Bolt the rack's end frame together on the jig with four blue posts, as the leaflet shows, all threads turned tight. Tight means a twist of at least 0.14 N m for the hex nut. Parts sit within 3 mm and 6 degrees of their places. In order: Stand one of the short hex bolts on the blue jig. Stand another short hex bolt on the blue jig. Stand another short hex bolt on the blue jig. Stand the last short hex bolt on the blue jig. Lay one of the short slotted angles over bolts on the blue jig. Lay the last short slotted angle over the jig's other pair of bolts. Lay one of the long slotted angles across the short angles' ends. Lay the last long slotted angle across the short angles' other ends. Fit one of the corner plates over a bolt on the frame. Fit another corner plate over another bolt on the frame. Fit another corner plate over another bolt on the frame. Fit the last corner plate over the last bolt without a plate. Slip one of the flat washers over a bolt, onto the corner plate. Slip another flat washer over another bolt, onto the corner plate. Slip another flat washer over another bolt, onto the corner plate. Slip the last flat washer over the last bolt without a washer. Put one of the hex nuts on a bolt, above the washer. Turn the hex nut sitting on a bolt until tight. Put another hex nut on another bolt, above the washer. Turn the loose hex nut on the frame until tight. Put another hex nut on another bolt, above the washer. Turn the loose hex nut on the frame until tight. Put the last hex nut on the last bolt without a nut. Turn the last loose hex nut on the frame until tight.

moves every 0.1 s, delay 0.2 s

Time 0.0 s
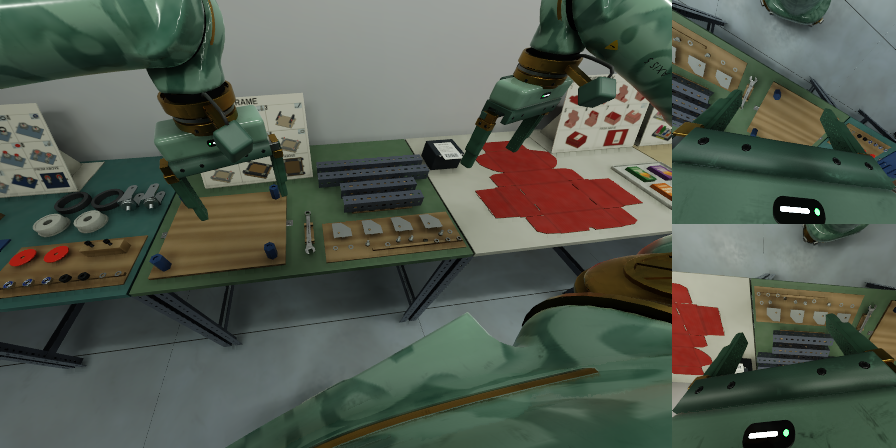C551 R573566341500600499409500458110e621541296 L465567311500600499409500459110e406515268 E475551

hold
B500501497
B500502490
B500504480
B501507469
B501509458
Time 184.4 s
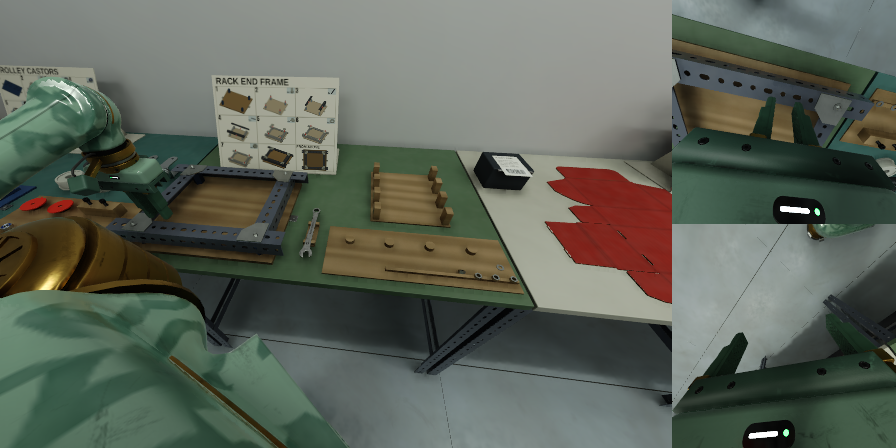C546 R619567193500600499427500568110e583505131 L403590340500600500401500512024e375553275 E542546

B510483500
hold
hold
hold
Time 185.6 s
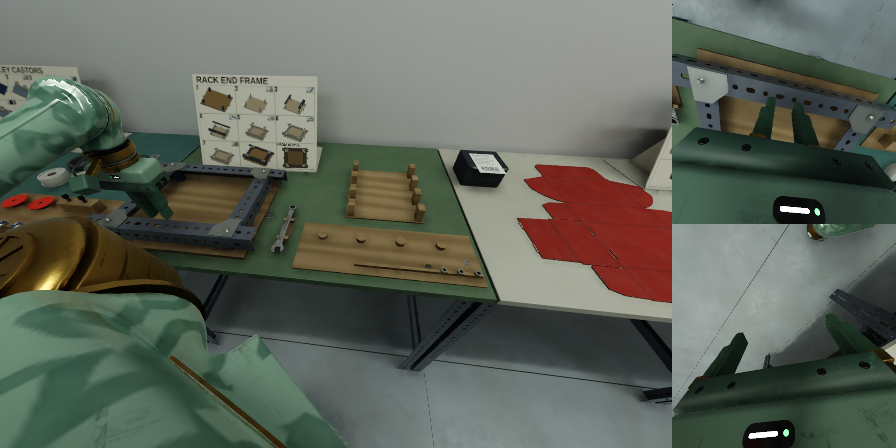C546 R620567193500600499427500568110e583505131 L405590341500600500401500512024e375552276 E542546

L553499514e509490542
L556499514e513489546
L556499514e518489548
L557500514e522491549
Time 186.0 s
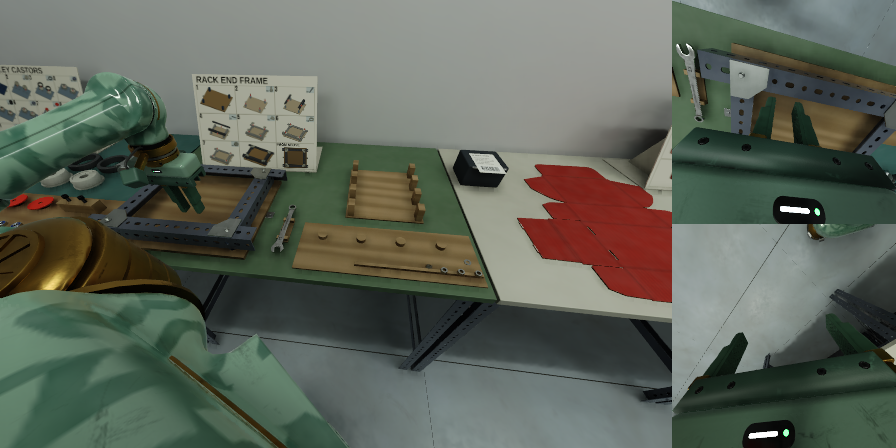C546 R620567193500600499427501568110e583505131 L422590345500600500401500512024e377548290 E542546

L557499513e526493548
L557498512
L557499510
L558499508
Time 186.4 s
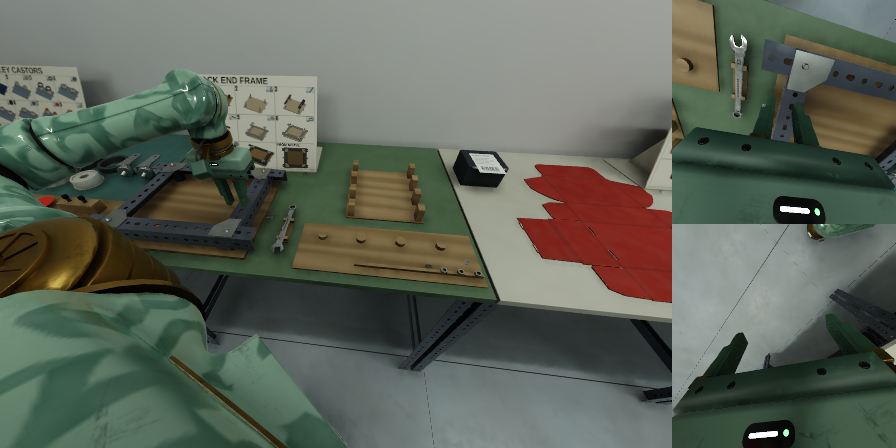C546 R620567193500600499427501568110e583505131 L446590351500600500401500512024e386544310 E542546

L558499504
L558499501
L558499498
L558499495e548494528
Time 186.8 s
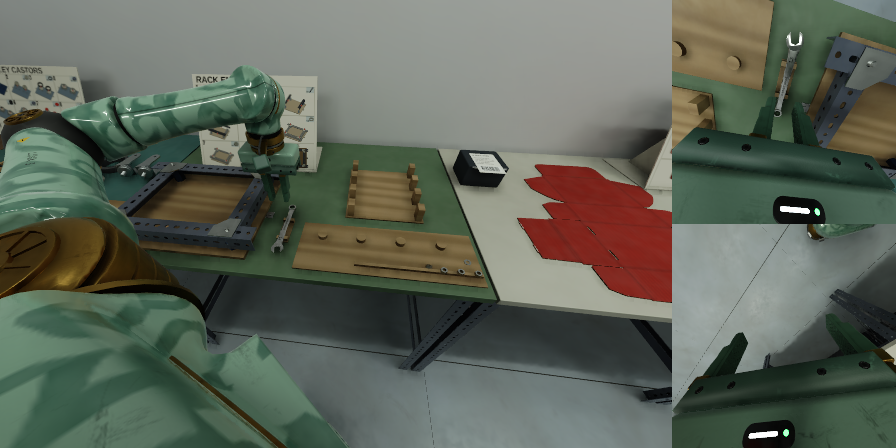C546 R619567193500600499427501568110e583505131 L470590353499600500401499512024e402542328 E542546

L558499492e550492524
L557498490
L556499487
L556499485
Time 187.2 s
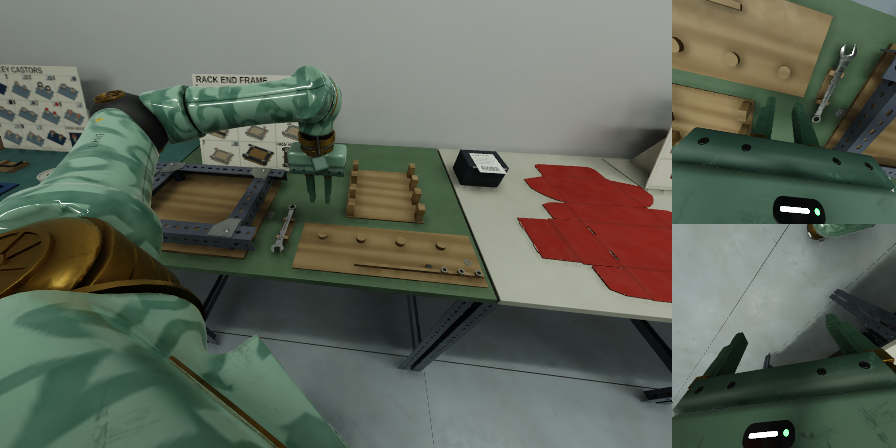C546 R619566193500600499427501568110e583505131 L494590351499600500401499512024e422540340 E542546

L556499483500500499500
L556498482
L555498482
L555499482
